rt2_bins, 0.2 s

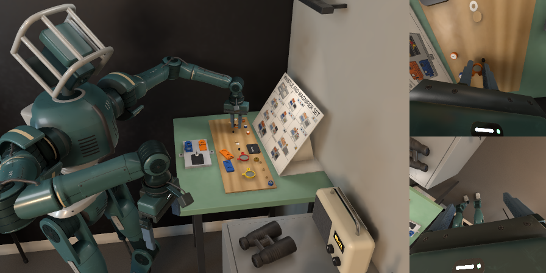R 495 -223 260, 0 0 -100, 0 -100 0, 110. L 355 632 47, 0 1 -100, -99 -14 0, 23. Base. Camera 871 -718 904, -38 75 -54, 90 43 -4

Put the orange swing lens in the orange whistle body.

0 128 128 128 128 128 128 0 115 96 131 127 127 184 209 128 128 128
